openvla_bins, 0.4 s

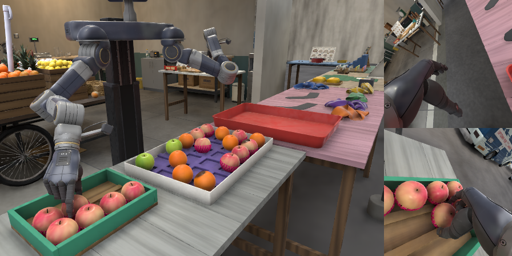R -301 194 698, 2 95 31, 14 30 -94, 44, tips 15 6 124, 15 86 126, 6 45 63, -10 42 56, -22 42 51. L 156 -367 1702, 1 95 31, -32 30 -90, 96, tips 15 12 123, 21 -106 124, 4 -106 125, -13 -107 122, -28 -104 102. Base. Camera 1257, -1 -95 -31

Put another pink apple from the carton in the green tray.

134 104 124 128 124 127 140 128 123 128 128 133 128 128 128 132 128 128 131 128 128 128 128 128 128 128 128 128 255 128 128 128 128 128 128 128 128 128 128 128 128 128 128 128 128 128 128
